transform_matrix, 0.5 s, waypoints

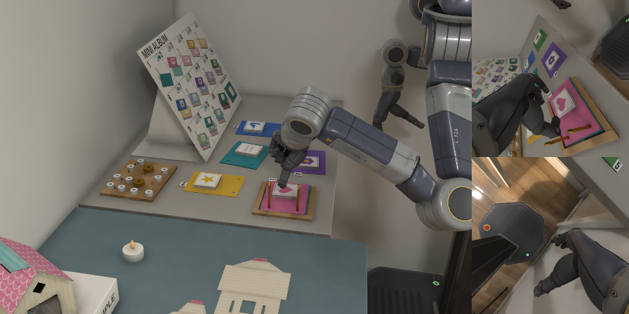R 102 -169 761, -65 4 -76, 76 7 -64, 96, tips 15 -12 123, 21 106 124, 4 106 125, -13 107 122, -28 104 102. L 378 271 841, 31 0 -95, 1 100 0, 37, tips 15 -11 113, 15 -83 114, 6 -44 74, -10 -41 66, -21 -40 59. Base. Camera 273 1249 1401, 19 -87 -46, -98 -21 0
right matrix: -0.028 0.762 -0.647 0.102 0.996 0.073 0.043 -0.169 0.080 -0.643 -0.761 0.761; gripper: 0.096; thumb: 0.015 -0.012 0.123; index: 0.021 0.106 0.124; middle: 0.004 0.106 0.125; ring: -0.013 0.107 0.122; little: -0.028 0.104 0.102
left matrix: -0.952 0.005 0.307 0.378 0.005 1.000 -0.002 0.271 -0.307 0.000 -0.952 0.841; gripper: 0.037; thumb: 0.015 -0.011 0.113; index: 0.015 -0.083 0.114; middle: 0.006 -0.044 0.074; ring: -0.010 -0.041 0.066; little: -0.021 -0.040 0.059
base: 0.000 0.000 0.000

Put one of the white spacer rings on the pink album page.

right matrix: -0.028 0.762 -0.647 0.102 0.996 0.074 0.045 -0.169 0.082 -0.643 -0.761 0.761
left matrix: -0.961 -0.184 0.207 0.423 -0.180 0.983 0.038 0.265 -0.210 -0.001 -0.978 0.890; gripper: 0.016; thumb: 0.017 -0.026 0.106; index: 0.017 -0.068 0.108; little: -0.021 -0.039 0.060
